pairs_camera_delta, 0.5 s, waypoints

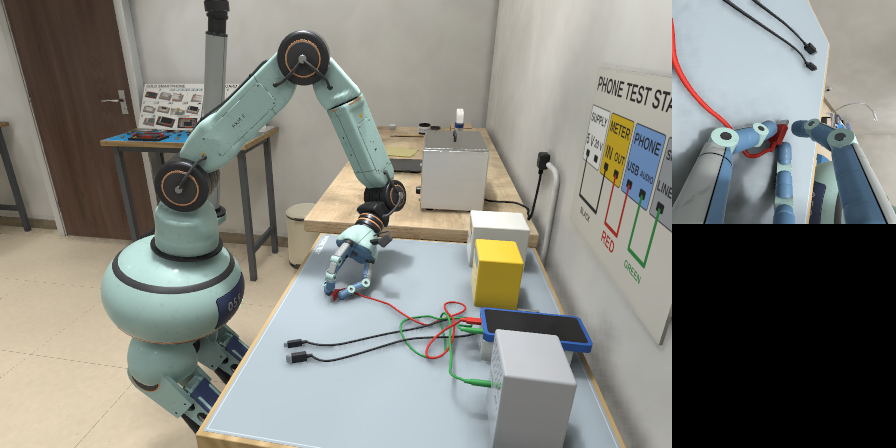R -2 134 913, -45 78 -42, -88 -46 9, 21, tips 0 -18 146, 16 9 146, -16 10 146. Base. Camera 489, -2 -93 -38

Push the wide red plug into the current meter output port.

position x=+0 y=+1 z=+3 rotation rx=+0.5 ry=+0.0 rz=+0.0 grip=-14 thumb thumb_x=+0 thumb_y=+7 thumb_z=+0 index index_x=-7 index_y=-5 index_z=+0 middle middle_x=+5 middle_y=-3 middle_z=+0
